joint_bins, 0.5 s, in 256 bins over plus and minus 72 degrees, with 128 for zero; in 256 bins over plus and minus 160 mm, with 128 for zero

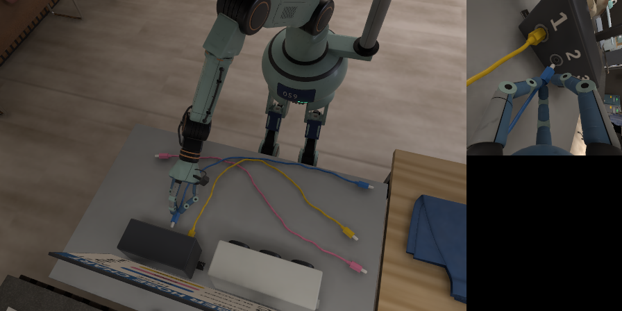R joints 25 45 98 -43 -30 88, 656 -237 912, 81 -4 -58, 24 -88 40, 13, tips 0 -13 146, 19 11 146, -9 3 147. Torso joints 287. Base. Camera 966 104 1864, -48 -21 -85, -30 95 -7

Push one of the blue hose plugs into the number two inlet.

127 129 125 130 130 128 0 128 128 128 128 128 128 128 128 128 128 128 128 128
